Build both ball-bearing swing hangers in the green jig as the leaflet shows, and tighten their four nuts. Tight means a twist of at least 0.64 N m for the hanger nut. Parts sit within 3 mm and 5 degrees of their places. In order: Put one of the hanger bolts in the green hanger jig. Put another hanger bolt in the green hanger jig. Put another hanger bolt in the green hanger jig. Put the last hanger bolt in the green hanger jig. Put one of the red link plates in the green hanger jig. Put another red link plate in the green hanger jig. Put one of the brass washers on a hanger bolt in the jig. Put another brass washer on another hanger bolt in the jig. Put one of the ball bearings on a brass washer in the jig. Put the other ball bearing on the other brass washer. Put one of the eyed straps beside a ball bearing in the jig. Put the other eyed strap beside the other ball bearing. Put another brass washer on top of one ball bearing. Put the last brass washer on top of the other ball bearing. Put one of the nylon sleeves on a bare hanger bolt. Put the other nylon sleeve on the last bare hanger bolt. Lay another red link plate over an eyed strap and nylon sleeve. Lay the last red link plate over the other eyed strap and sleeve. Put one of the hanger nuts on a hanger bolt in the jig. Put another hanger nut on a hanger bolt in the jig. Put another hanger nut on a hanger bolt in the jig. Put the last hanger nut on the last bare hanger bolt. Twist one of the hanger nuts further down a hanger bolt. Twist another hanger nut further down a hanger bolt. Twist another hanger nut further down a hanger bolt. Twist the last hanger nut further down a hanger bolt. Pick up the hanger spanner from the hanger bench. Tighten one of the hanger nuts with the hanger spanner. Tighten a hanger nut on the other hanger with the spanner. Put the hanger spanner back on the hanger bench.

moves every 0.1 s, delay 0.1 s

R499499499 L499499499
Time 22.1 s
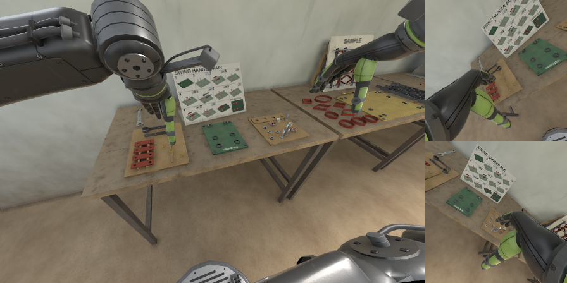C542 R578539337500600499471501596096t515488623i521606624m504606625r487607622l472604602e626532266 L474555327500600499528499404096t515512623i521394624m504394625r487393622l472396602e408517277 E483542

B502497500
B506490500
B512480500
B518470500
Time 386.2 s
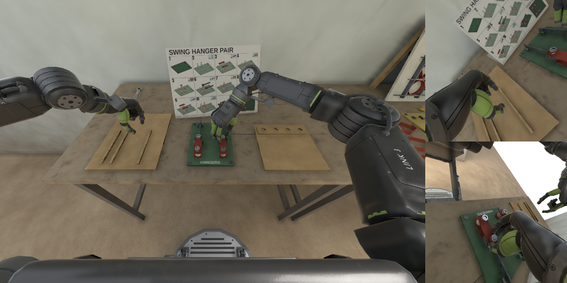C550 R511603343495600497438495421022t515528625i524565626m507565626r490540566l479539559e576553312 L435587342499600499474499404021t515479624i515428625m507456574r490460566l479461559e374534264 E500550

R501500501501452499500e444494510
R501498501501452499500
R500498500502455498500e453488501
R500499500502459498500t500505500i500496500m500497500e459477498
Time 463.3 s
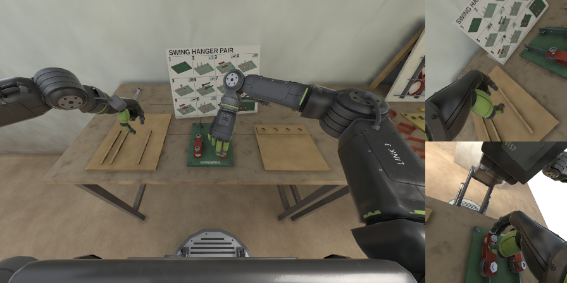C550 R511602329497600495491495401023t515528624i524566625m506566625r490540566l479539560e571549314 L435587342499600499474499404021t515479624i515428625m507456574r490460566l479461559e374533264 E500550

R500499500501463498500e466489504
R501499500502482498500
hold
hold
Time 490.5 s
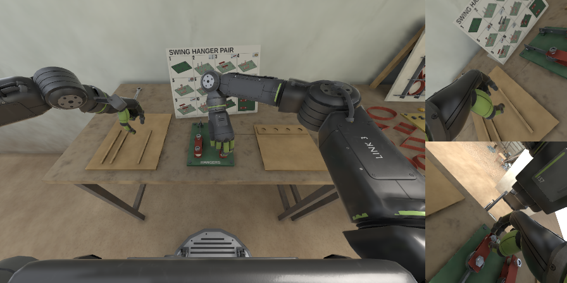C550 R511602329499600495524496403015t515532625i524561626m506563626r490540566l479539559e563546315 L435587342499600499474499404021t515479624i515428625m507456574r490460566l479461559e374533264 E500550

Rt500505499i499498499m500498499r500500499
R501499499500503500500t500501500i500499500m500498500r500499500
R501499498500520500500m500497500e514498498
R502499498500538500500m500497499
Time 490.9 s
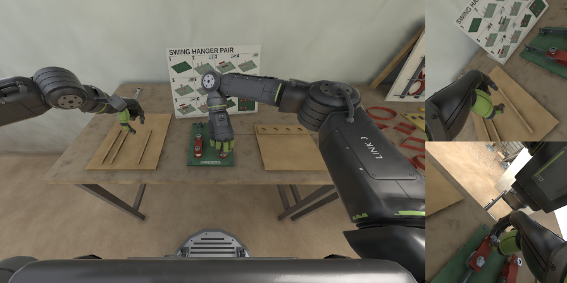C550 R511602329499600495512496401013t515532625i524560626m506561626r490540566l479539559e566546314 L435587342500600499474499404021t515479624i515428625m507456574r490460566l479461559e375533264 E500550

R503499498500546500500t500502499
R503500498500548501500t500502499m500498499r500501500e545500489
R502499498500548501500
R501499498500548500500
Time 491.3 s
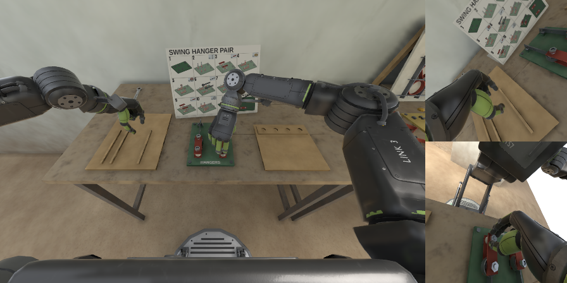C550 R511603328497600497438496422012t515533624i524560626m506562626r490540566l479539559e583546310 L435587342499600499474499404021t515479624i515428625m507456574r490460566l479461559e374533264 E500550

R501500498500548500500e541493481
R501499498501548501500t500502500m500496499
R501499497501548501500e535482477
R501499497500547501500
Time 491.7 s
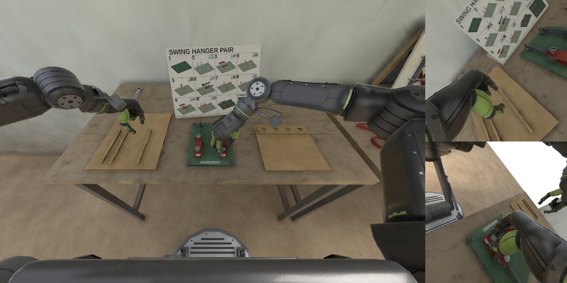C550 R511602328497600500404497473013t514533625i524560626m506561626r490540566l479539559e599541301 L435587342499600499474499404021t515479624i515428625m507456574r490460566l479461559e374533264 E500550

R501499498500539501500t501503499m500497498
R500499498500531501500m500496498e501467490
R500499499501528500500e491456492
R500499499501525500500
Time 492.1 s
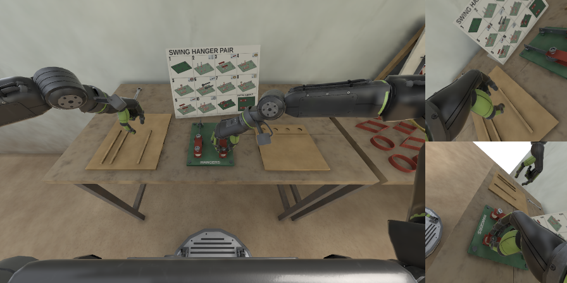C550 R511603328497600501403497524013t514533624i524560626m507561626r490540566l479539559e601526296 L435587343499600499474499404021t515479624i515428625m507456574r490460566l479461559e374533264 E500550

R500499498500523500500
R501499497499521500500t502503499e491484498
R500500497500520500500e504509502
R501500498500521500500m499496498
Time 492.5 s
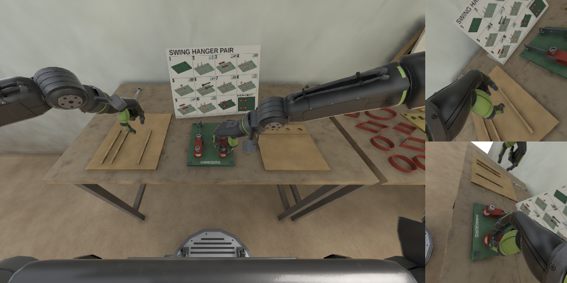C550 R511603327498600502418497557012t515534624i524560626m507561625r490540566l479539559e598519295 L435587343499600499474499404021t515479624i515428625m507456574r490460566l479461559e374533264 E500550

R501500499500527500500t501503500
R500500499500536500500
R499500499500542500500
R500500499500546500500m500495499
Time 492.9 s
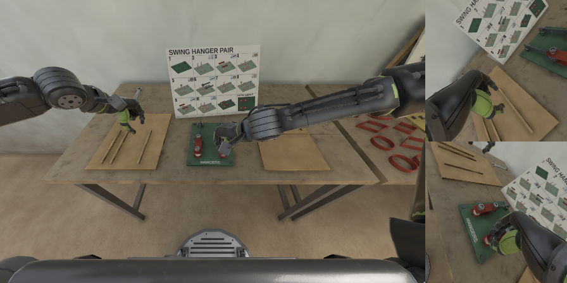C550 R510602328499600502452498588011t516534624i524560626m506561625r490540566l479539559e594524300 L435587343499600499474499404021t515479624i515428625m507456574r490460566l479461559e374533264 E500550

R500500499500547500500t500502500e456497520
R500500499500548499500
R500500499500549499500t500502499
R500500500500549499500e452505514
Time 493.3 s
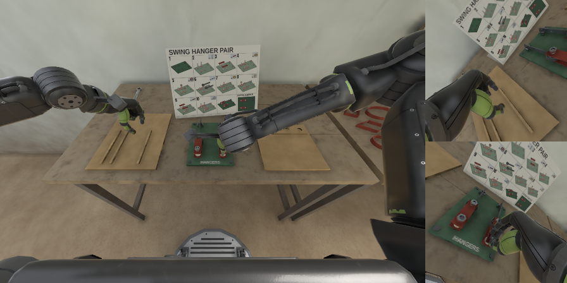C550 R510602328501600502521497598011t515533625i524560626m506559625r490540566l479539559e575524308 L435587343499600499474499404021t515479624i515428625m507456574r490460566l479461559e374533264 E500550

R500500500499548499500
R501500499499548499500
R501501498499539500500m500497499e472510506
R500501497499520500500
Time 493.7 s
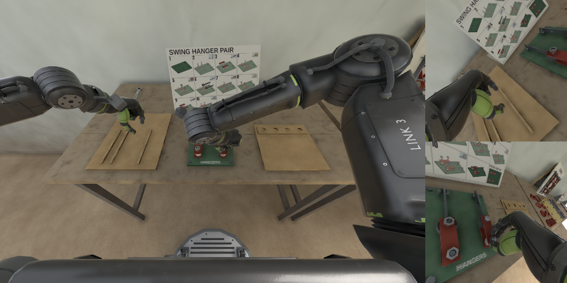C550 R510602329503600501577497564011t514533624i524560626m506559625r490540566l479539559e561527311 L435587343499600499474499404021t515479624i515428625m507456574r490460566l479461559e375533264 E500550

hold
hold
hold
Rt501495500i500507499m500504499
Rt502494500i500508499m501506499
